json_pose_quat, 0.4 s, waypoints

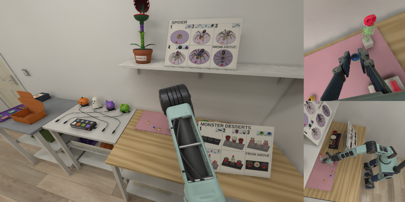R 766 34 102, 67 -15 -73, -27 -96 -4, 23. Base. Head 5 31. Camera 10 143 697, 85 7 -52, 9 -100 0
{"arm": {"position": [0.766, 0.034, 0.102], "rotation": [0.029, 0.921, -0.134, 0.365], "gripper": 0.023}, "base": [0.000, 0.000, 0.000], "head": [0.086, 0.543]}

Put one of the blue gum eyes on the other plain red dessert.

{"arm": {"position": [0.726, -0.109, 0.122], "rotation": [0.080, 0.880, -0.307, 0.354], "gripper": 0.019}, "head": [0.085, 0.541]}
